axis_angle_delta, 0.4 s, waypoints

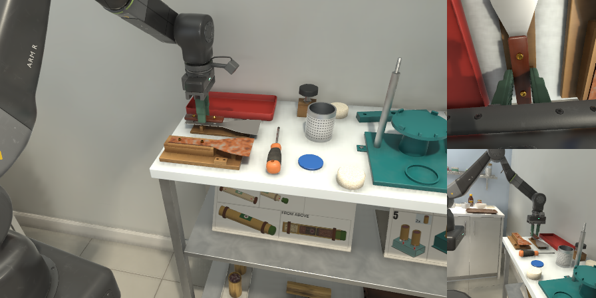R 639 -68 47, 0 0 -100, -99 -16 0, 23. Base. Camera -61 -446 492, 74 34 -58, 39 -92 -5

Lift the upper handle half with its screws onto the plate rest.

position: -0.1 0.1 -0.8; rotation: -0.18 -0.98 0.04 0.1; gripper: 3.7
base: 0.0 0.0 0.0
